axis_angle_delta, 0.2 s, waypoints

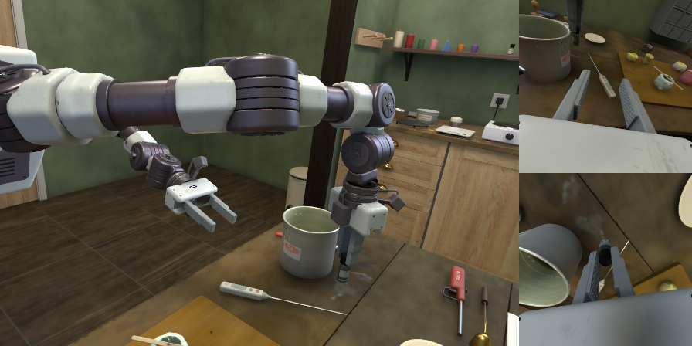R 466 -597 89, 0 0 -100, -45 -89 0, 19. L 370 -356 113, -7 -97 -23, -100 7 0, 50. Camera -124 -798 467, 76 56 -33, 61 -79 8

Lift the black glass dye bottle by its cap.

right position: -2.5 4.5 1.5; rotation: 0.71 0.70 0.02 0.3; gripper: 0.0
left position: 0.0 0.0 0.0
